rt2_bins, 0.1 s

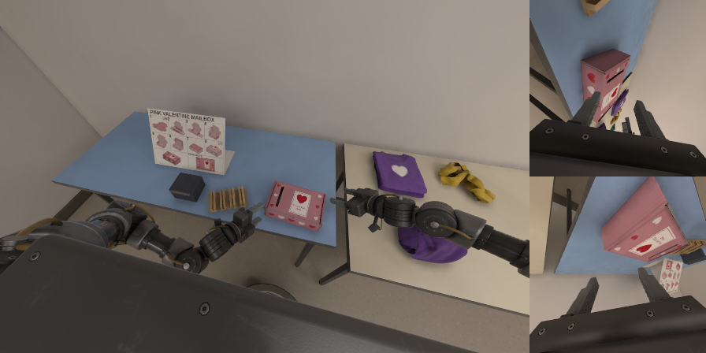R 551 -188 171, 52 57 -63, -74 68 0, 70. L 419 109 146, 81 -42 -40, 42 -5 91, 60. Base. Camera 123 17 773, 60 14 -79, 23 -97 0

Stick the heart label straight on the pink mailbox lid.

1 128 128 128 128 128 128 93 128 128 128 128 128 128 116 128 128 128
